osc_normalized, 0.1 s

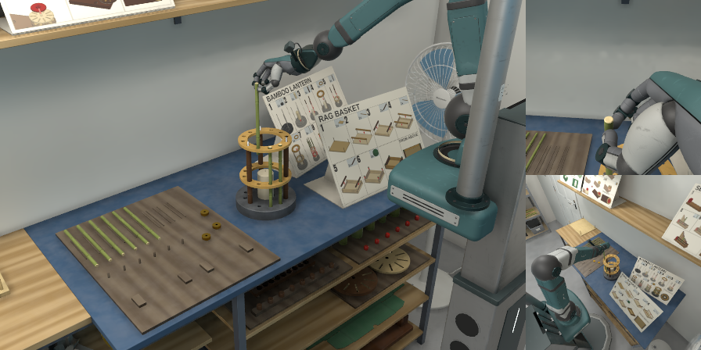R 550 249 1250, 23 61 -76, 96 -28 6, 0, tips 18 36 106, 19 56 108, 6 45 62. Base. Camera -541 1129 1764, 68 -56 -48, -64 -77 -2

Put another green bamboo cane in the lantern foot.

[-0.007, -0.001, -0.057, 0.000, 0.000, 0.000, 1.00, 0.000, 0.000, 0.000, 0.000, 0.000, 0.000, 0.000, 0.000, 0.000, 0.000, 0.000, 0.000]
